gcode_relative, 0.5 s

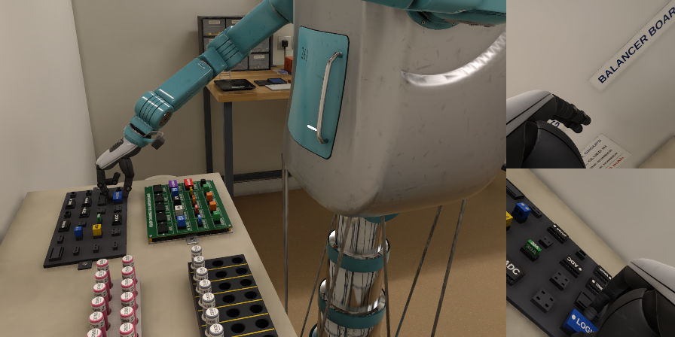R 483 -301 27, 0 0 -100, 100 0 0, 8, tips 15 31 125, 15 65 125, 6 44 74. L 516 -36 506, 0 0 -100, -100 0 0, 96, tips 15 12 123, 21 -106 124, 4 -106 125. Base. Camera 397 654 476, -23 -89 -39, -97 25 0

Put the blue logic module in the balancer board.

T1 G91 G1 X-0.2 Y-0.4 Z0.1 A0.0 B0.0 C0.0 S0.0
T1 M100 (thumb) 1.1 10.5 -4.0
T1 M100 (index) 2.0 -10.2 -3.4
T1 M100 (middle) 0.1 -0.1 -2.6
